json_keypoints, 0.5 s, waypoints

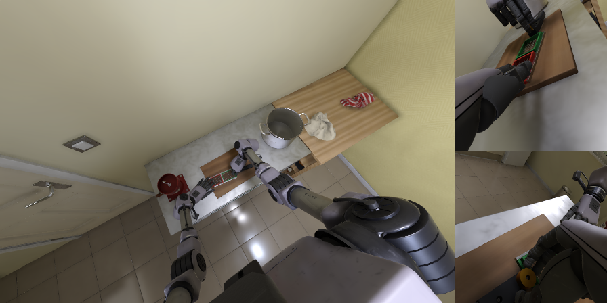R 378 -218 48, 2 0 -100, -33 94 0, 31, tips 15 24 124, 22 69 125, 5 70 126, -11 40 66, -27 38 59. L 373 46 -8, 7 -14 -99, -38 91 -15, 29, tips 55 -104 74, 30 -143 97, 5 -153 102, -20 -144 97, -44 -120 89. Base. Head -32 69. Camera 208 -30 1006, 31 -19 -93, -53 -85 0
{"right": {"points": [376.1, -218.3, 168.3, 386.6, -241.9, 48.4, 369.9, -193.9, 48.2], "thumb": [14.8, 23.5, 123.9], "index": [22.5, 69.3, 125.3], "middle": [5.0, 69.6, 125.7], "ring": [-11.3, 39.9, 65.7], "little": [-27.0, 37.5, 59.1]}, "left": {"points": [364.8, 61.9, 110.7, 364.2, 67.9, -11.7, 382.6, 23.1, -4.1], "thumb": [55.1, -103.9, 74.5], "index": [30.3, -142.8, 96.8], "middle": [5.0, -153.1, 102.4], "ring": [-20.1, -144.5, 97.4], "little": [-43.7, -119.6, 88.6]}, "base": [0.0, 0.0, 0.000], "head": [-0.557, 1.201]}

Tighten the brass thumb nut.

{"right": {"points": [375.0, -218.0, 168.3, 392.1, -234.7, 48.4, 358.9, -202.4, 48.2], "thumb": [15.0, 26.3, 124.6], "index": [22.4, 67.8, 125.8], "middle": [5.0, 67.7, 125.6], "ring": [-11.3, 39.9, 65.8], "little": [-27.1, 37.5, 59.2]}, "left": {"points": [365.0, 58.9, 103.3, 363.2, 63.7, -17.7, 376.1, 32.7, -14.5], "thumb": [55.2, -103.9, 74.4], "index": [30.3, -143.6, 96.0], "middle": [5.0, -130.2, 120.7], "ring": [-20.5, -144.4, 97.4], "little": [-44.5, -121.8, 85.5]}, "base": [0.3, 0.4, 0.000]}
